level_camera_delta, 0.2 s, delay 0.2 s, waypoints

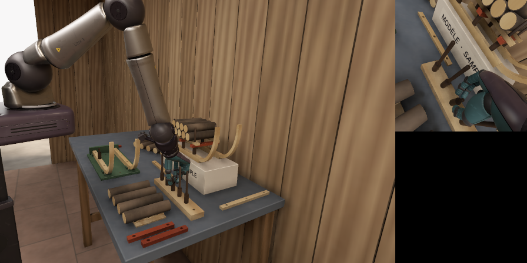R -74 406 834, -4 100 -7, 46 8 89, 21, tips 15 30 124, 24 66 125, 6 66 125, -10 40 65, -22 39 59. Base. Camera 465, 1 24 97, 100 -4 0

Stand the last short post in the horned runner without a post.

R500507499499499500503t500498500i500500500m500501500r500500500l500500500
